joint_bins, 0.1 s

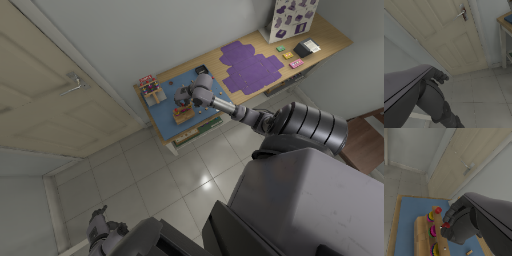R joints -9 28 118 34 -68 -7, 429 -342 998, 0 0 -100, 94 35 0, 11, tips 15 33 124, 22 59 125, 5 60 125, -12 43 56, -28 40 51. L joints -14 6 128 4 -77 4, 390 290 1015, 0 0 -100, -100 0 0, 96, tips 15 12 123, 26 -105 124, 5 -106 125, -16 -106 122, -40 -102 103. Torso joints 626. Base. Camera 187 -45 1710, 16 -27 -95, -86 -51 0

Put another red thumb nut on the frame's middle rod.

128 126 127 127 128 127 0 128 128 128 128 128 128 128 128 128 128 128 128 128 128 128 128 128 128 128 128 128 255 128 128 128 128 128 128 128 128 128 128 128 128 128 128 128 128 128 128 128
